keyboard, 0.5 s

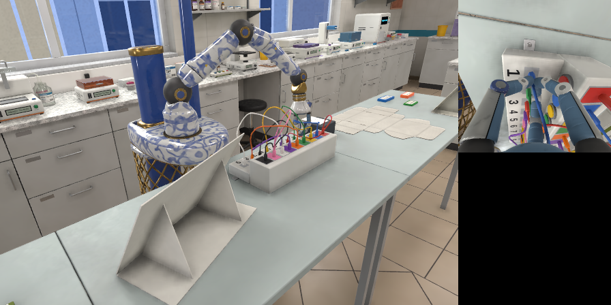R 309 512 1280, 6 99 -16, 33 -17 -93, 0, tips 0 -10 145, 4 4 146, -4 7 147. Base. Camera 593, -2 42 91, 100 4 0

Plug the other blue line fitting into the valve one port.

> d1 r13 z17 thumb 0 -1 2 index 1 1 2 middle -1 0 2
